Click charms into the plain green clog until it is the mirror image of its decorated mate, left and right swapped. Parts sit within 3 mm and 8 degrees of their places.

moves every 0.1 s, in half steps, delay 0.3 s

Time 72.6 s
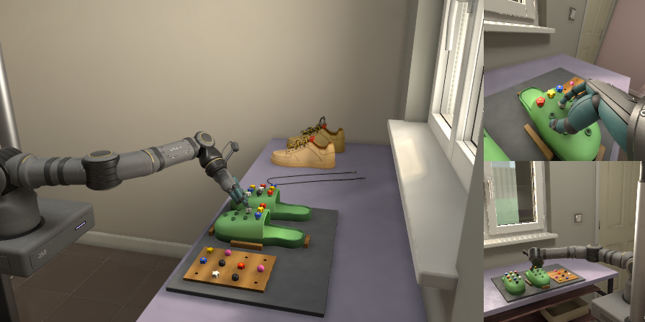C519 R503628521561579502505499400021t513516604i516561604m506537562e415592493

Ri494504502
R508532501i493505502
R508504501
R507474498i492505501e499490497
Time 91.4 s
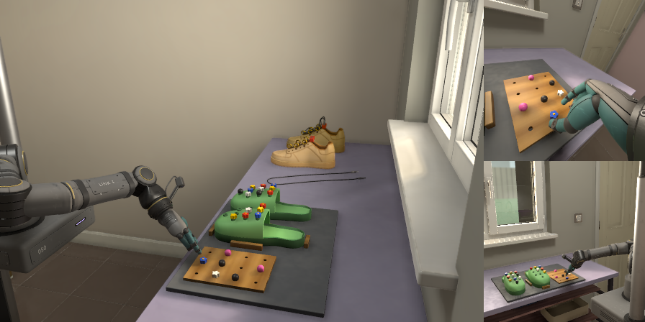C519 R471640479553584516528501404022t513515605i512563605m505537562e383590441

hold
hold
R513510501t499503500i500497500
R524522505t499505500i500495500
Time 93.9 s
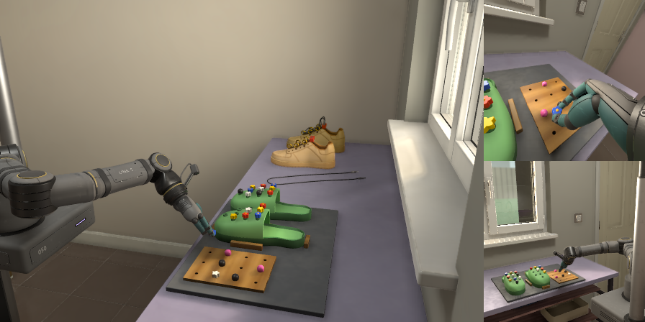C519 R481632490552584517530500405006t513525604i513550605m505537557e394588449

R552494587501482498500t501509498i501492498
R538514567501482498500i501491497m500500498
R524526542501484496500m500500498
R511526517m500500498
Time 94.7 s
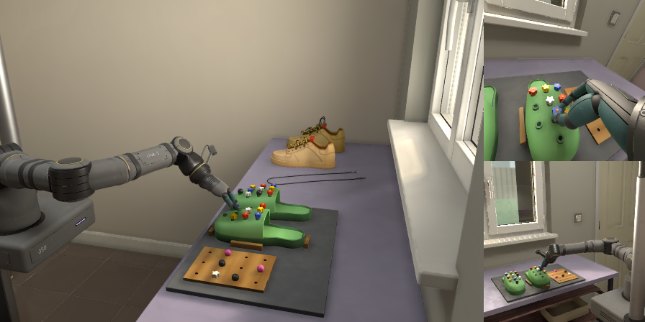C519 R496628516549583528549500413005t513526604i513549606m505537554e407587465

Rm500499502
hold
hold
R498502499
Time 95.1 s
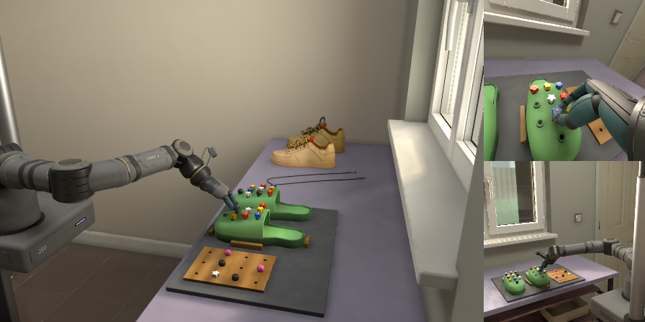C519 R496629516549583528550500413006t513525604i513550606m505537555e407588465

R497504501
R497510501
R497512501
R498510499
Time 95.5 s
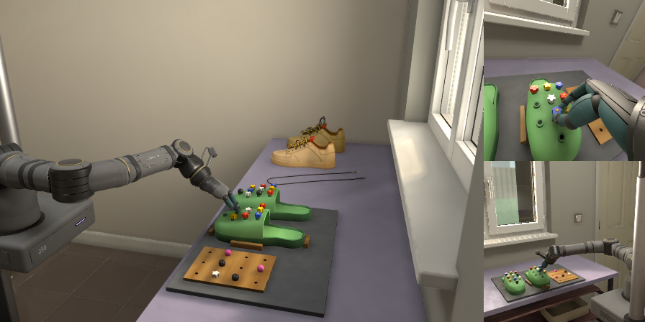C519 R496629516549583528550500413005t513525604i514550606m506536556e407588465

hold
hold
hold
hold
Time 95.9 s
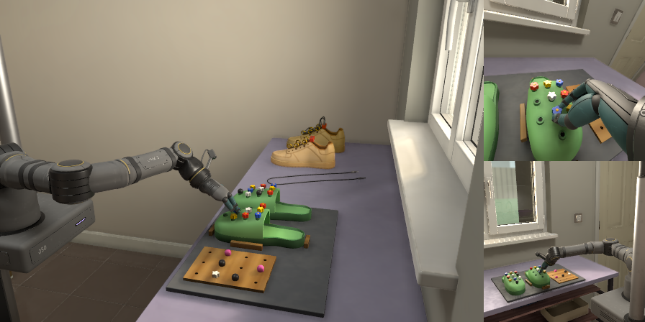C519 R496631516549583528550500413005t513525604i514550606m506536557e407588465

R501498498501500498500t500502499i500497499
R501498498501500496500t499500500i500499500
Rt500499500i500501500
R498500499t500499500i500502500
R498498499t501498500i500503500
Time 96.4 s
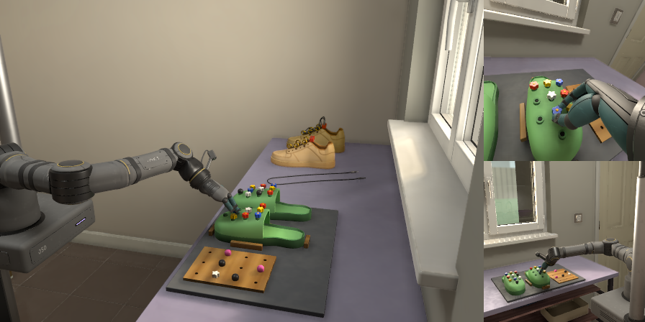C519 R496631516549582528550500413005t513525604i513550606m506536557e407589465

R498496499t501497500i500503500
R499486502t500492500i500510500m500500502
R498478506t500491500i500511499m500499503e501496503
R491476524t499495500i499509499m500499503e506496511
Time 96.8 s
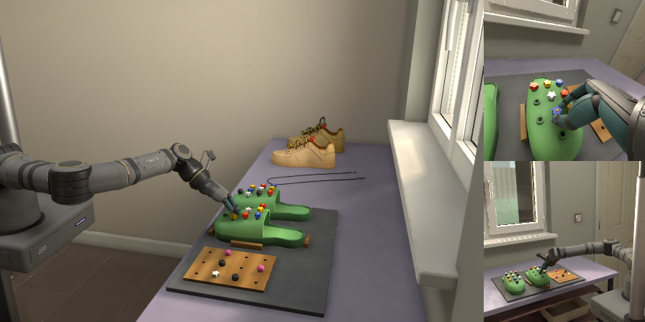C519 R496631516550582529550500413008t513524604i513552606m506536557e406589465

R483484538t500498500m500500504e512500520
R482496540
R488510525
R494524509
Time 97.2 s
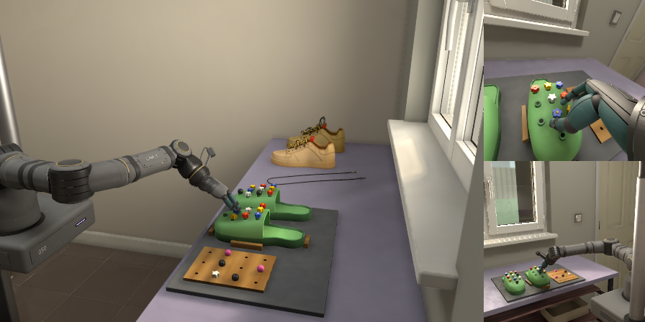C519 R495629517550582528550500413020t513516604i513562605m506536559e407588465

R499530502i500499500
R500536500
R500542500
R502540501i498500501
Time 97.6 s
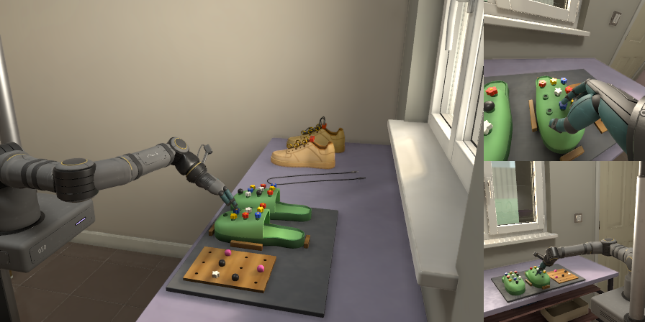C519 R493629523551581528550500413021t513516604i513564605m506536562e408588467

Ri498500501
Ri496500501
hold
Ri495501502
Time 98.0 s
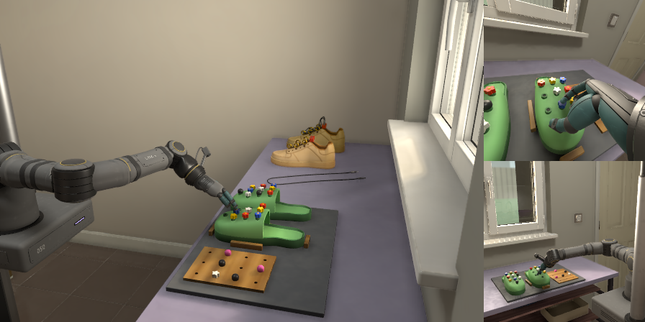C519 R492630522553580527549497413021t513516604i516563604m506536562e408589467

R505532504i494501502
R505504504
R506476502505498509500i493501501e500492500
R504466491505494509500
R498464473505486504500i496500499
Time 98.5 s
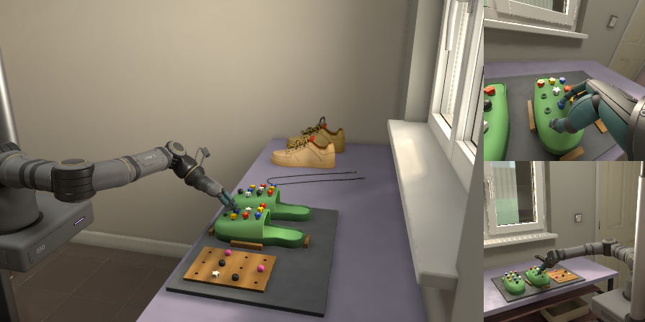C519 R492630522554580527549496413021t513516604i516562606m506536562e408589467

R489476440504476501500i500499499
R486494409502470501500i501499499
R482508381499466502500i501500499e413506397
R481518368499466502500e403514402
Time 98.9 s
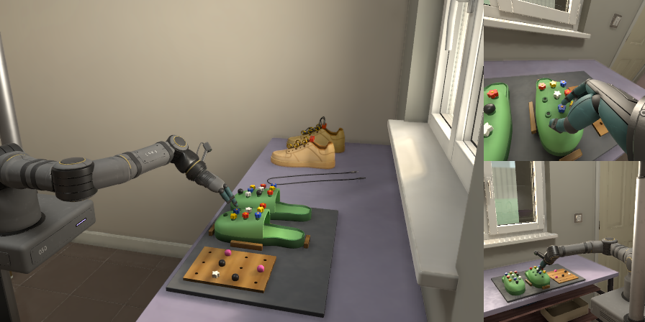C519 R493626521550582530552499415022t513516604i511564607m506536562e407587466

R478526365499464502500e398524410
R479530363500464500500
R479534363500464500500
R478540365500466500500
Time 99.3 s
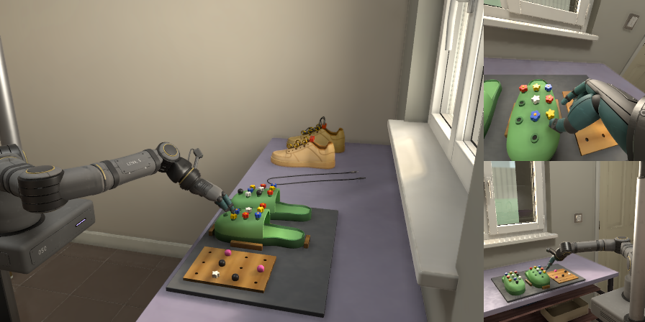C519 R490626505543582538567500426021t513516604i512563605m506536562e395587450

R480544365499466502500e425512466
R480544370498466499500e440520477
R484542386498464499500e460532487
R487536411498466499500
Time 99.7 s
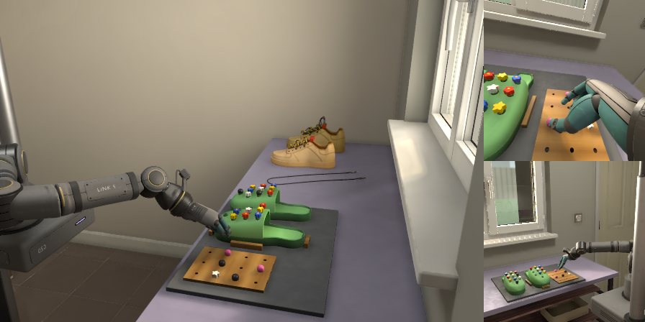C519 R486632482534582546581500441021t513516604i512563605m506536562e378590438

R491530445498472499500
R496522471500482500500
R498512489500490500500
hold
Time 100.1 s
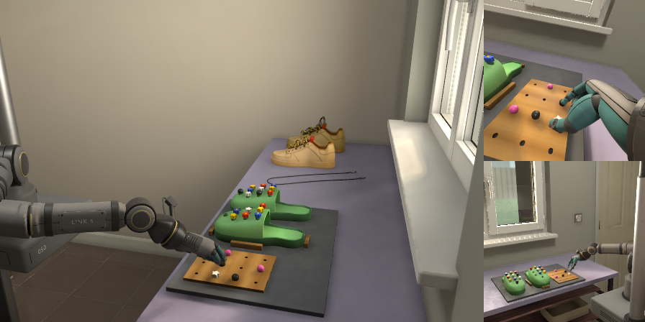C519 R483639462524582552591500458021t513516604i512563605m506536562e370594435

hold
hold
hold
hold
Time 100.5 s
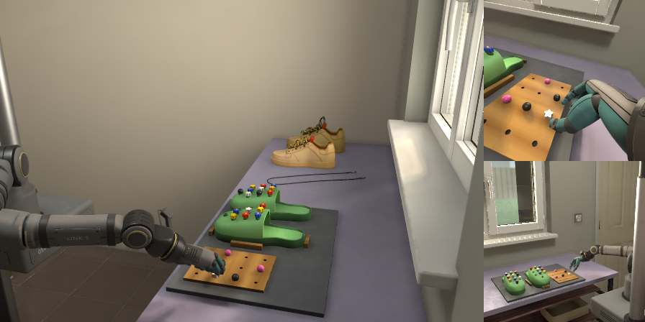C519 R483642458520582553594500466021t513516604i512563605m506536562e370598436

R506512511t500505500i501495500
R509522521
R511532526t500505500i500495500
R509530521t500504500i500495500
R505522510t500504500i500495500
R502510505t500504500i500495500
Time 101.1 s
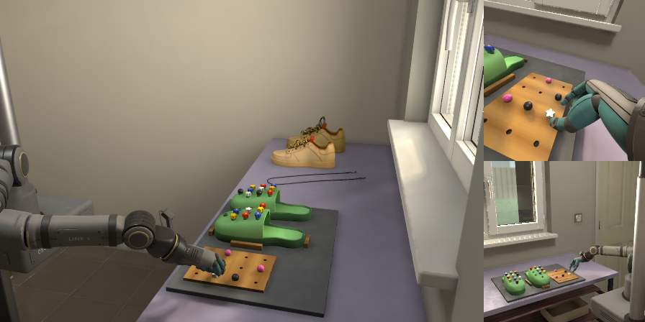C519 R483643460520582553594500466017t513519605i513560605m506536562e371598436

Rt500504500i500495500
Rt499504500i500495500
Rt499505500i500495500
Rt499505500
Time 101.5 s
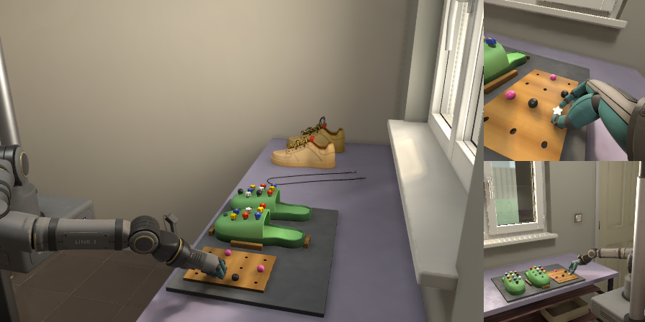C519 R485647463520582553594500466010t513523605i513555605m506536562e373599437

Rt500504499i501496499
Rt500508497i501492497m500500498
R501486498m500500497
R503470503t500508498i501493498
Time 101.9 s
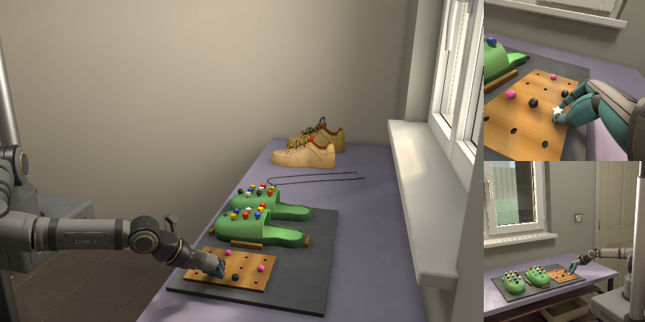C519 R484647463520582553594500466006t513525605i513551606m506536562e373599437

R508450524t501506499i501495499m500500497e509470499
R513440555e520466504
R520434585500502500500e531454508
R525434606e542454514
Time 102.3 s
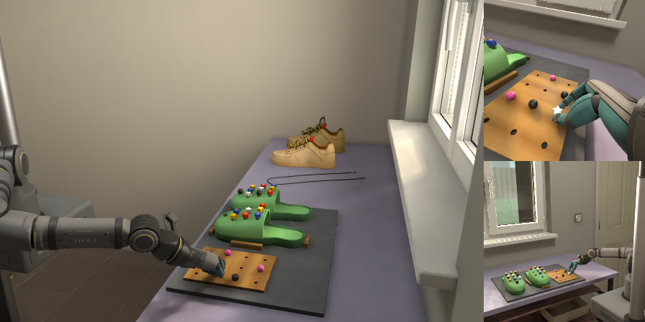C519 R485646463520582553594500466004t513526604i513550605m506536560e372598437

R529438619e551452524
R531442624500502500500e559454532
R530448628e561464537
R531452630500502500500e568468546
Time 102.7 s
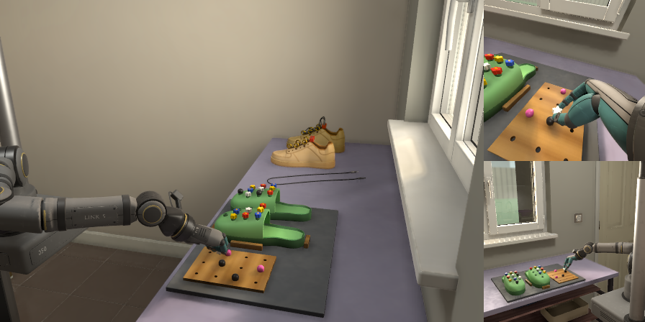C519 R487636474520582553594500465004t513526605i513551606m506536558e377591438

R531462630e571474554
R533472631e571480560
R529490623500502500500e568490563
R527508612e558504559
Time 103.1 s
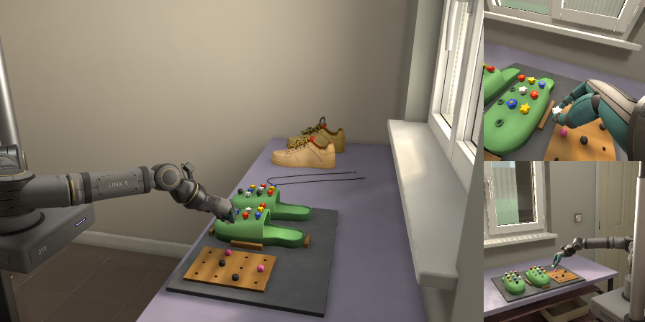C519 R492626495520583553593500464004t513526605i513551606m506536558e387585444

R518528580
R511536549501502498500
R505532521
R502520507
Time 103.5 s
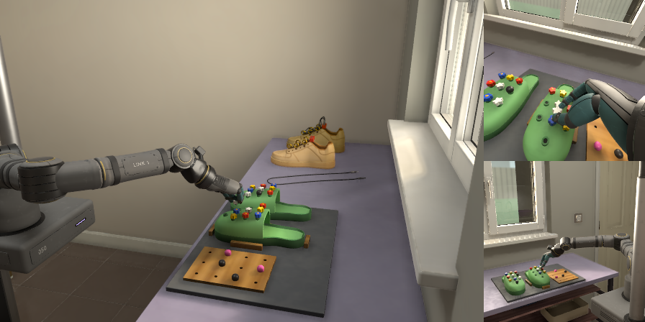C519 R497624517520583552593500463004t513526605i513551606m506536558e398582454

hold
hold
hold
R499500497
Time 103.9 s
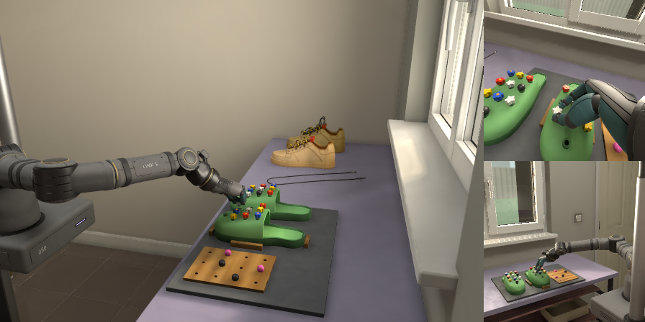C519 R499629523521582552593500462004t513526605i513550606m506536558e402585458

R500504496
R500508496
R501512498
R500510500
hold
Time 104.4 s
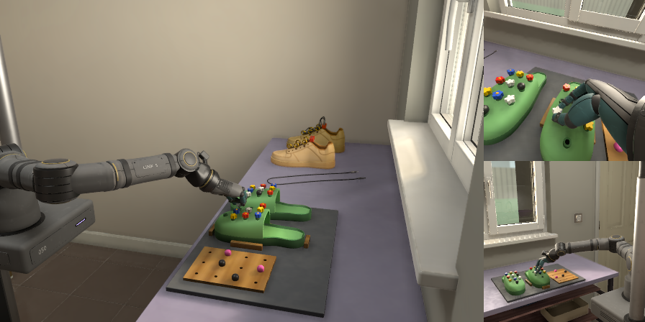C519 R498630523521582552593500463004t513526605i513550606m506536558e402585458

hold
hold
R499500497502500501500t500504499i500496499
R499500497503500499500t500501500i500499500
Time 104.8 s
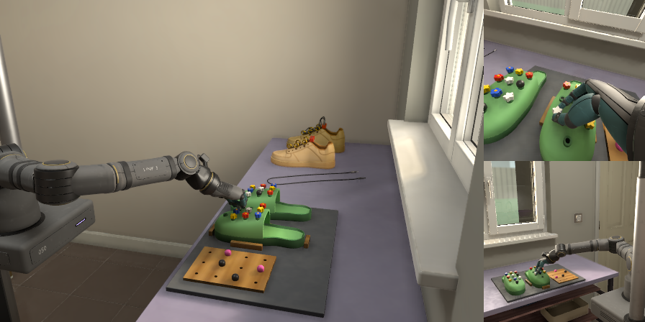C519 R499631523521582552593500463004t513526605i513551606m506536558e402586458

Rt500499500i500501500
R501500498503500499500t500498500i500501500
R500498500t500498500i500502500
R500496500t500497500i500503500
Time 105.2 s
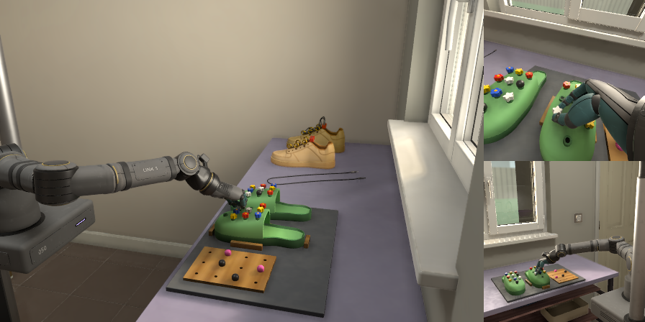C519 R498631523522582553593500463005t513526605i513551606m506536558e402586458

R497486501t500495500i500506500m500500501
R493478502t500490499i500511499m500500502
R477476510t500493499
R463482518t500495500m500500502
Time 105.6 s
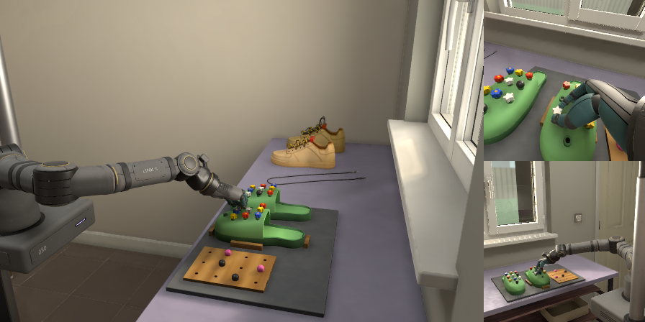C519 R499631523522581554593500463009t513523605i513553606m506536558e401586457

R463496518i500502500m500500503
R476510512
R490524505
R497530501
